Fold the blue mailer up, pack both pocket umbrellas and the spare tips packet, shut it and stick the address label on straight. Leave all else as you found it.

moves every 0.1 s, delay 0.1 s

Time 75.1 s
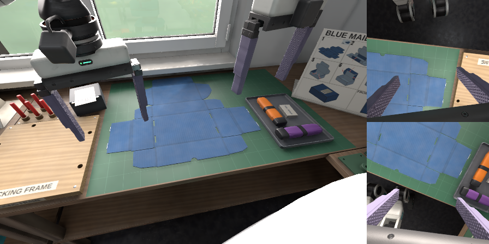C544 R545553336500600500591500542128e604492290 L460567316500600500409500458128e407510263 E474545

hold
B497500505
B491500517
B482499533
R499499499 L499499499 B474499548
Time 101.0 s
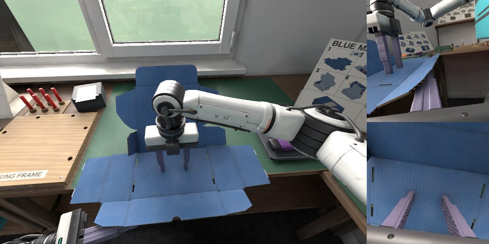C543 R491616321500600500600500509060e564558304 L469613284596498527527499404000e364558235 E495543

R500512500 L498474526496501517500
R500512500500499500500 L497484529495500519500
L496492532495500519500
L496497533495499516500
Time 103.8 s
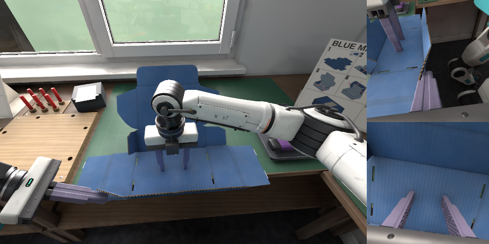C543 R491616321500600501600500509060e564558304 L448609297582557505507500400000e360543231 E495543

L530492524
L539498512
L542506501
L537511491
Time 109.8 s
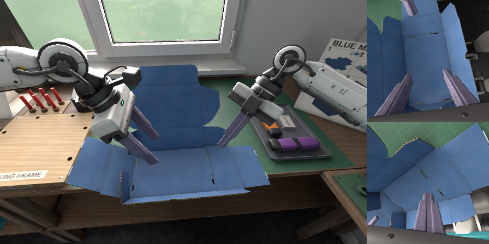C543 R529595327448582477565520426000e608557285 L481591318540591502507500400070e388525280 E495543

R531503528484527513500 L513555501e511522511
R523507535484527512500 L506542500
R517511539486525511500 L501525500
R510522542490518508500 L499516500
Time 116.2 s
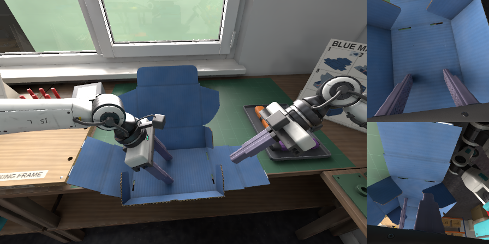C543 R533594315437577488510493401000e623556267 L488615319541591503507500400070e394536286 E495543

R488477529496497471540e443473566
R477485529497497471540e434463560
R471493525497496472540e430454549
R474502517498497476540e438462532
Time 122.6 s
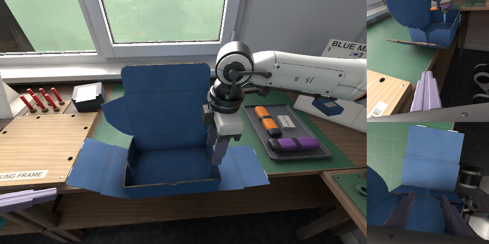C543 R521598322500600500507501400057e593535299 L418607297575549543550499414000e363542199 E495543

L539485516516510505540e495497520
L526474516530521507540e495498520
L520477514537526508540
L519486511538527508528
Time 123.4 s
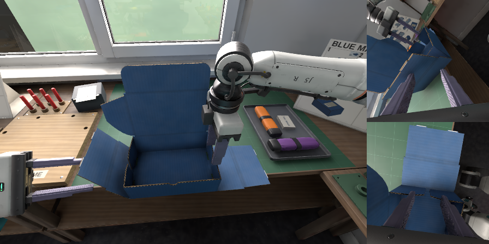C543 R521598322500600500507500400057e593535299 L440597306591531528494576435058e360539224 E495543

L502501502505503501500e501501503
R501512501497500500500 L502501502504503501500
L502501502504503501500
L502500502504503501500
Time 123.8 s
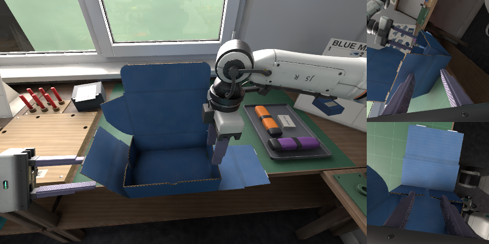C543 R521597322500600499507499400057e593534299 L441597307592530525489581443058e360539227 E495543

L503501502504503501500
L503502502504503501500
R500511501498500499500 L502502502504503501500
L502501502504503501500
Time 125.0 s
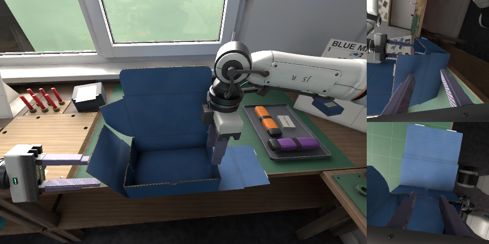C543 R521598321500600497508497400051e592535300 L444597308594529518479590462058e361551228 E495543

R501511501498500499500 L511503502515511503500e510538503
L514503504520514504500e519555507
R501511501 L515503505520514504500e528562509
L520500505512508503500e525546509
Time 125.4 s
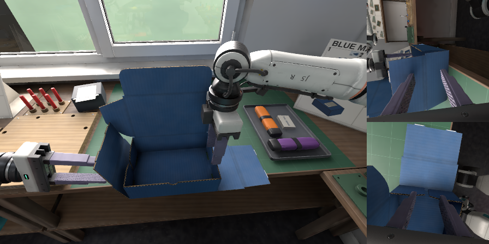C543 R521598321500600496508496400051e592535300 L449598308595529509472595489058e366567229 E495543

L526495505504502503500e513521509
L526494503500500506500
L523496503499500512500
L517500502498501521500
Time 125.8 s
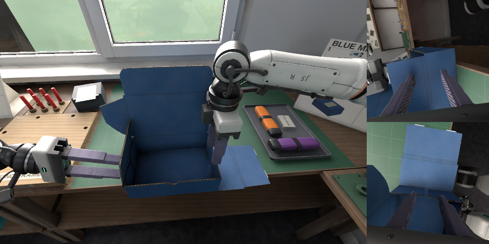C543 R521598321500600496507496400051e592535300 L459596309593537507463593497058e373579233 E495543

L512504501497501528500
L510508501496500533500
L508512502496500535488
L506515502497500535500
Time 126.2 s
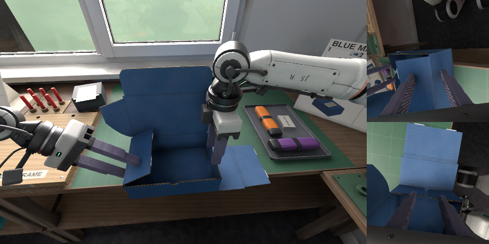C543 R521598321500600496508496400051e592535300 L464598310568573505427568495058e373572248 E495543

L504517502497500533500
L501520501497500531500
L501523501497500529500e536489545
L500524500497500526500e530483537
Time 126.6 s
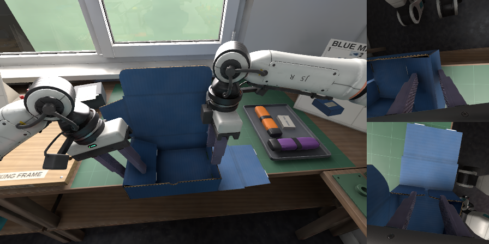C543 R521598321500600496508496400051e592535300 L465604310526597503404526493046e385568271 E495543

L499524500497500521500e525480529
L498522500498500512500e512485515
L497517501499500504488e500490504
L496510500e496494499
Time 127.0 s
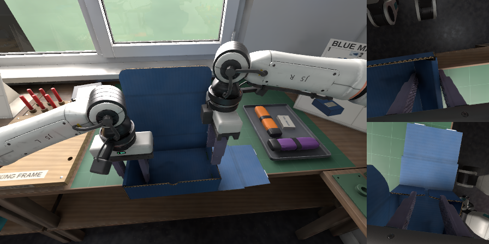C543 R520599321500600496508496400051e592535300 L464613310500600500400500492046e396561284 E495543

L495504500500501500460
L495501500500501500460
L496500501500500500468
L498500501
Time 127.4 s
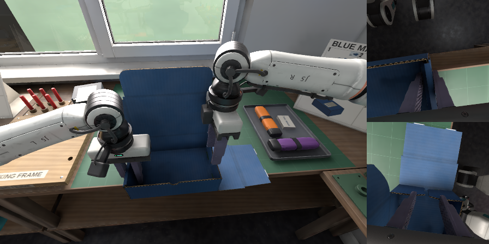C543 R521598321500600497508497400051e592535300 L462615310500600500400500492012e394559283 E495543

L499500500
L497499500
L496499500
L496499500
L496499500
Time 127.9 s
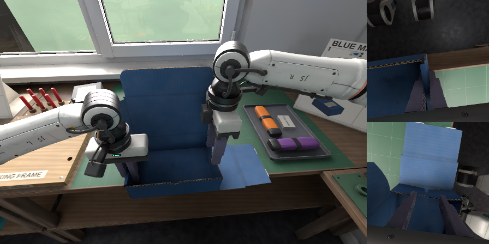C543 R520599321500600496508496400051e591535300 L461614310500600500400500492009e392558282 E495543

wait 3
L496503500500501499506
L496507500
L496510500
R502510500 L497514500
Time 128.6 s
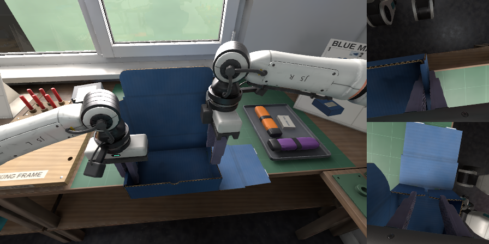C543 R520599321499600496508496400051e591535300 L461615310500600500400500492009e392559282 E495543

R502504500 L497514500499500500506
R503497500
R508487498
R515480493500501501497
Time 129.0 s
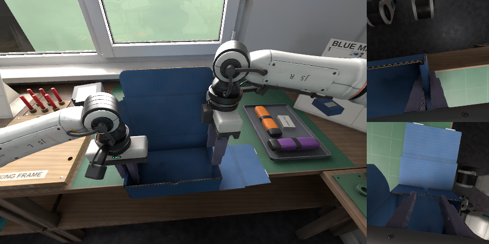C543 R521598321500600496508496400053e592535300 L461616310500600501400500492010e392559281 E495543

R526491485502505509500 L497506499
R536506479504510517497 L497505499
R540512476504512520497
R538512477504512520500
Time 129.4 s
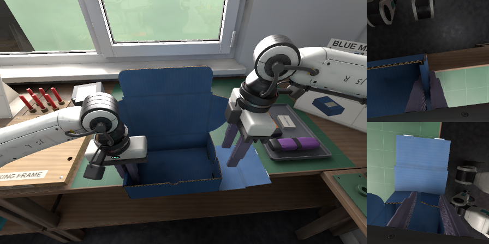C543 R532595315487599500500500400050e610536287 L461616310501600501400501493009e391559281 E495543

R537512480504512519497
R539514485504512519500
R542515490505512520500
R545517492505513521497
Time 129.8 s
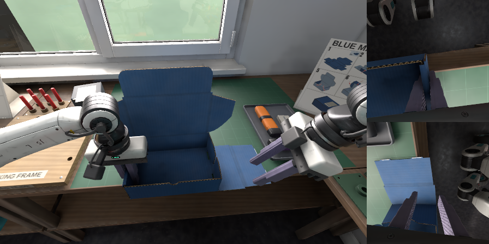C543 R549600306459590512481505402047e633539248 L461616310501600501400501493009e391559281 E495543

R548521494505514522500e500486425
R542526497506514522497
R523532500506512519500
R509537502505511517497
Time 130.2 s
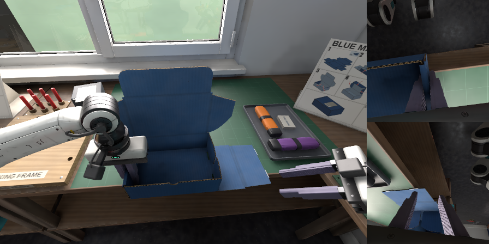C543 R568609302436570530460503408045e634534216 L461616310501600501400501493009e391559281 E495543

R493536507504508513497
R470531516502504505500
R462522518500501500497e504506549
R477511510500500499497e501500530
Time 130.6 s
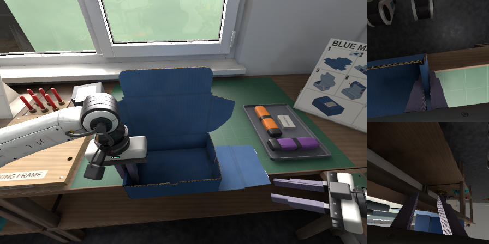C543 R564624306428555542449500414041e635540223 L460616310500600501400500492009e391559281 E495543

R498502500500500500500 L500501500500500500500
hold
hold
hold
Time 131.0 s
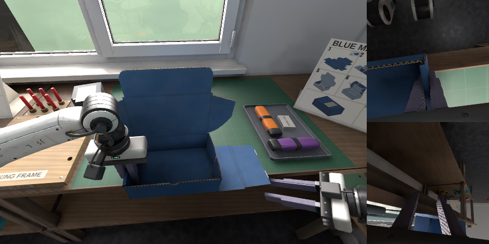C543 R564625306429555543449500414041e635540224 L461616310500600501400500492009e392559281 E495543

hold
R500500500499499500462
hold
R500500500500500500500
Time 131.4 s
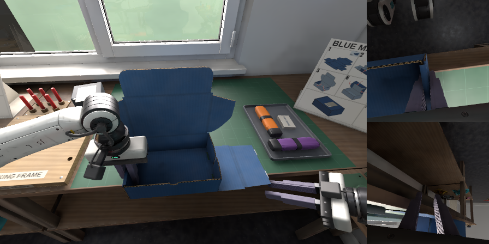C543 R564625306428556542449500414016e635540224 L461616310500600501400500492009e392559281 E495543

hold
hold
hold
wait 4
R491502504500496501500
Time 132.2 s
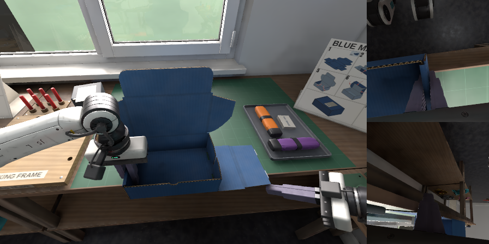C543 R564625306428556542449500414000e635540224 L461616310500600501400500492009e392559281 E495543

R483501507501493501500
R485488505 L500501501
R491471501500498501500
R491463500501495503500
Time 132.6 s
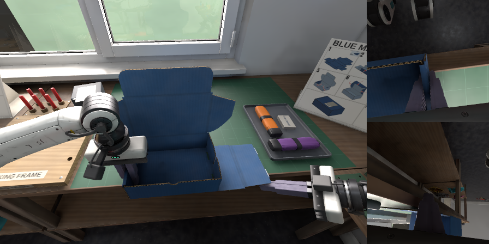C543 R558621308425554538455500411000e635540229 L461616310500600501400500492009e392559281 E495543

R489462502505490504540
R483460508518482503540
R479461512532476501540
R478472510538474500540
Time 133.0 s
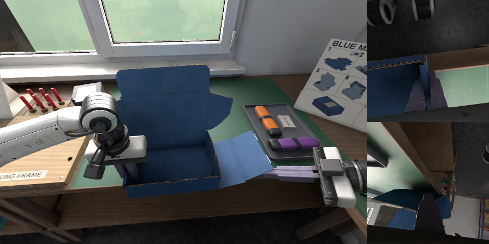C543 R552604310416546531474517405000e635540227 L461616310501600501400501491009e391559281 E495543

R479485506539474500540
R480492505539473500539
R483496505537475499500
R489499503526483499500
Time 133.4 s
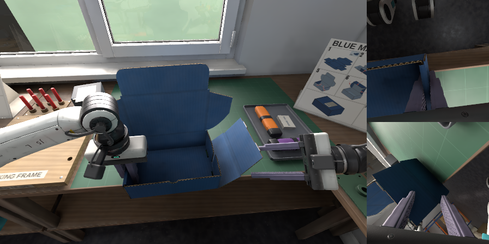C543 R544597313407532517510568427058e635540240 L461616310501600501400501491009e391559281 E495543

R494500501513492500500
R496501500507495500500
R496501500506496500500e498504503
R496501500506496500500e499509501 Le501502500
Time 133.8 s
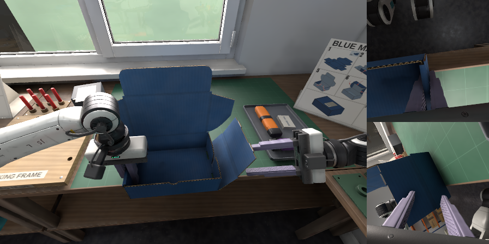C543 R541597314405530511519582446058e633540248 L461616310500600501400500492009e392559281 E495543

R497501500506496499500e499512499 Le500502499
R497501500506496499500e498512500
R497500500506496500500e498513500
R496500501506496500500e498515500
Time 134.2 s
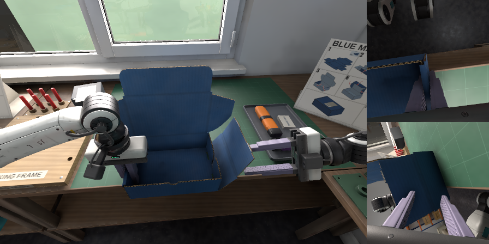C543 R540597314405529507523586455058e633544248 L461616310500600501400500493009e392560281 E495543

R497500501506496499500e498514500
R497500500506496500500e498514499
R497500500506496500500e498513499
R495501500509494500500e496520500
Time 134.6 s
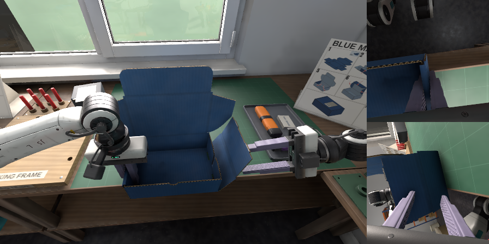C543 R538597314404529504526590464058e632551247 L461616310500600501400500493009e392560281 E495543

R491501501514491500500e491533502
R488502501517489500500e485545502
R488502501518488499500e480549503
R487502501516489499500e475549504
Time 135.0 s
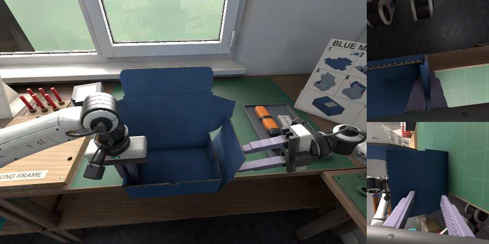C543 R534598314404529497529595488058e628564248 L461616310500600501400500493009e392560281 E495543

R480498500510494499500e478536504
R474494498503498498500
R474493497501500494500
R478495498501500487500
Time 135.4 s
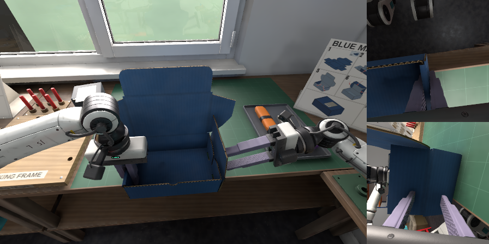C543 R526597314406533492533594502058e620579250 L461616310500600501400500493009e392560281 E495543

R483499498502499478500
R488504498503499471500
R491508498503500467500
R493511499503500465488
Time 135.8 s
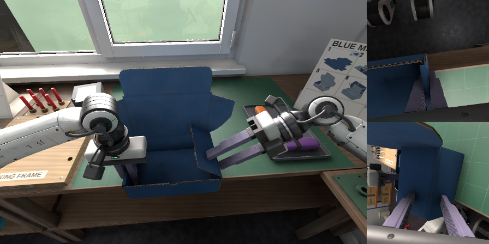C543 R519597314424564494564577505058e619573261 L460616310500600501400500493009e392560281 E495543

R494515500503500465500
R496517500503500467500
R500519500503500469500
R502520500503500470500e459486537
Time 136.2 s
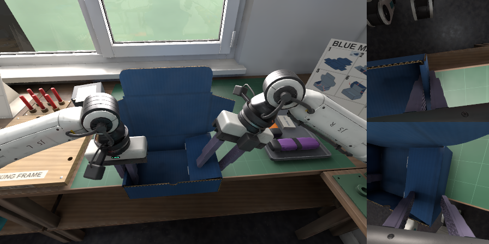C543 R517603314465594497593535507050e606568282 L460616310500600501400500493009e392560281 E495543

R500522500502499475500e464481531
R501523500501499480500e474481522
R501521500501500489500e487485512
R502515500501500497488e500490503
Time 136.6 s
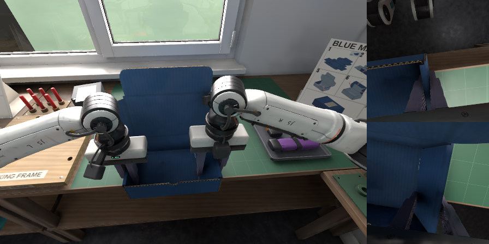C543 R518612314499600500600501508046e590561296 L461616310500600501400500493009e392560281 E495543

R505508500500500500500e507496498
R503504500499500501490e507500497
R504501500499500501490
R503501500500500500490
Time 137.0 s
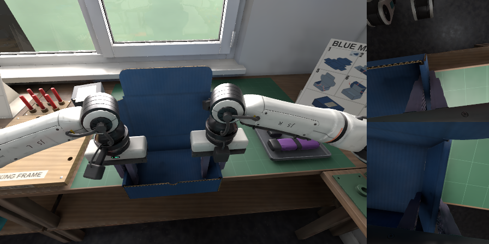C543 R519615314499600500600501507028e592558296 L460616310500600501400500493009e392560281 E495543

R504500500500500498490
R504500500500499498490
R504499500500499499490
R504499500500500500491
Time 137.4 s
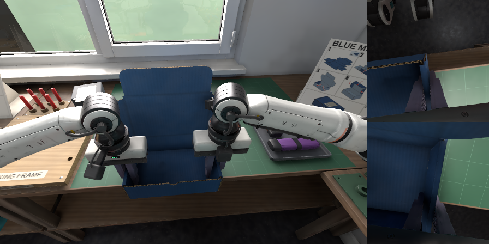C543 R521614314500600500600500508016e593558296 L461616310500600501400500493009e392560281 E495543

R503499500500500499493
R501499500500500499495
R499499500500500500495
hold
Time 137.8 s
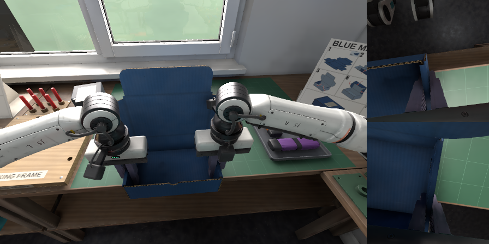C543 R522614314500600500600500507008e594557295 L461616310500600501400500493009e392560281 E495543

hold
R499500509499500500506 L499500510
R498500520 L498500521499500500500
R498500530 L498500532
R497500537 L498501538500500500500
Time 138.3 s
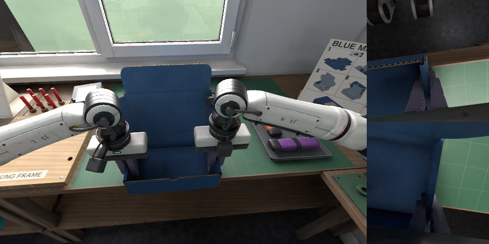C543 R522614318500600499600500507008e593557296 L460616314500600500400500493009e393559282 E495543

R497500540 L498501541
R497500539501500500500 L498501541501500500500
R498500533 L498500534
R498501524 L499500525
